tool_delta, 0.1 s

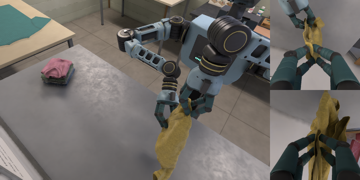R 167 562 336, -10 54 -83, 99 16 -1, 0, tips 19 -3 131, 19 13 131, -19 14 131, -19 -2 132. L 198 387 291, -7 99 -15, 93 1 -37, 0, tips 19 -2 128, 19 -10 133, -19 -4 131, -19 9 130. Base. Camera 787, 6 74 67, 100 -9 0

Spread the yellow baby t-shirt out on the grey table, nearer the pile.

R500506504502496504500t500537465i500449446m500448445r500548438 L501500500499499492500t499466469i500552439m500547442r500452447 B500500500
